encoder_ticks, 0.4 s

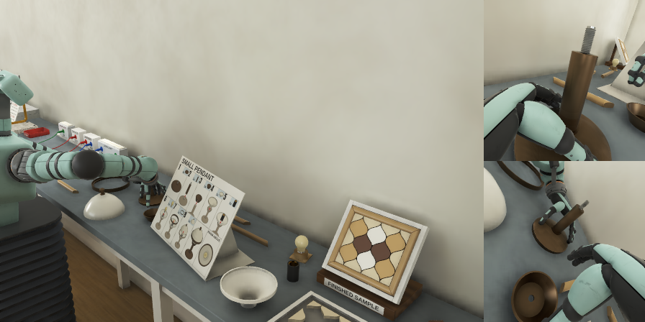R joints 66 105 -73 116 -78 38 148, 444 -356 85, 0 1 -100, 77 64 0, 81, tips 13 -18 100, 18 96 100, 4 97 101. L joints 65 3 -45 52 103 -40 19, 538 -210 26, -38 -76 -53, -86 50 -9, 81, tips 16 9 102, 18 -89 104, 4 -90 106. Torso joints 227. Base. Camera -415 -1763 845, 65 68 -35, 72 -69 0
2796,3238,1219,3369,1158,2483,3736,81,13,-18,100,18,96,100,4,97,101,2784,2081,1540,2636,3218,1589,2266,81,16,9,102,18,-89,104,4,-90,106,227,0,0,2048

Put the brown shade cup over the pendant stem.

2773,3216,1207,3356,1152,2457,3729,81,13,-18,99,18,96,100,4,97,101,2783,2075,1541,2626,3220,1589,2256,71,10,6,102,18,-89,105,2,-82,106,227,0,0,2048
